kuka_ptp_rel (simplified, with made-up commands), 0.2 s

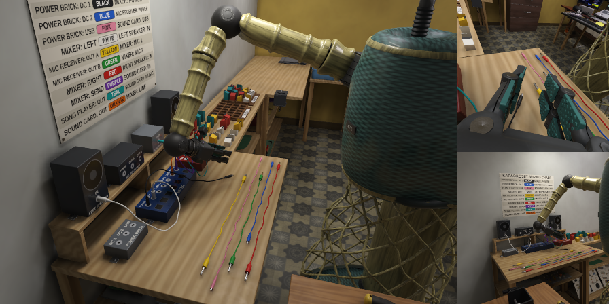R joints 112 19 28 97 -44 -98 18, 572 -258 135, -78 -45 -45, -47 88 -6, 34. Torso joints 671. Base. Camera 741 909 762, -14 -87 -46, -99 15 2

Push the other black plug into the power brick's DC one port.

PTP_REL {A1 -3.10, A2 0.95, A3 -1.08, A4 -0.66, A5 -0.25, A6 0.00, A7 -2.00}
